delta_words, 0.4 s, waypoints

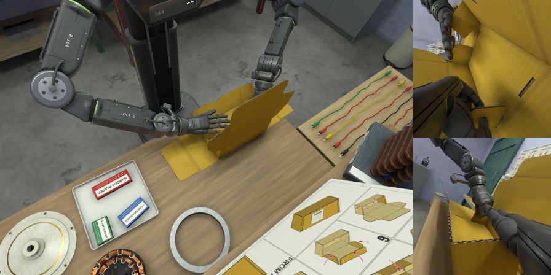R 51 745 456, 42 86 30, 89 -45 5, 25, tips 47 87 62, 23 120 82, 3 129 86, -15 121 82, -34 103 72. L 245 748 496, 37 84 -39, 74 -2 67, 0, tips 11 -27 91, 17 -38 90, 5 -39 54, -8 -36 45, -18 -35 43. Base. Camera 778, 5 88 48, 100 -6 0

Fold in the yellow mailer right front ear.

R right 16 down 13 near 20 tipaway 0 open 1t499500500i500500500m500500500r500500500l500500500 L right 1 down 11 tipaway 1 tipleft 1t506478486i503512488m500501500r500500502l500500500 B500500500
